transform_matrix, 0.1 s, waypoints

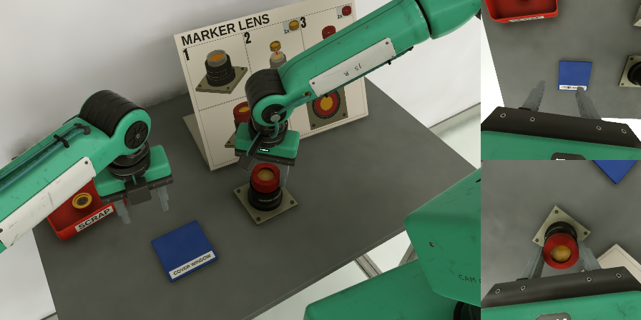R 491 43 78, 0 0 -100, 59 81 0, 57. L 461 284 143, 0 0 -100, 0 -100 0, 56. Camera 10 278 757, 61 -23 -76, -38 -93 -2
right matrix: -0.806 0.592 -0.001 0.491 0.592 0.806 0.002 0.043 0.002 0.001 -1.000 0.078; gripper: 0.057
left matrix: 1.000 -0.001 0.005 0.461 -0.001 -1.000 0.000 0.284 0.005 0.000 -1.000 0.143; gripper: 0.056

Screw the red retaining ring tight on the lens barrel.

right matrix: -0.802 0.598 -0.001 0.491 0.598 0.802 0.002 0.043 0.002 0.001 -1.000 0.077; gripper: 0.080
left matrix: 1.000 -0.001 0.010 0.462 -0.001 -1.000 0.001 0.284 0.010 -0.001 -1.000 0.143
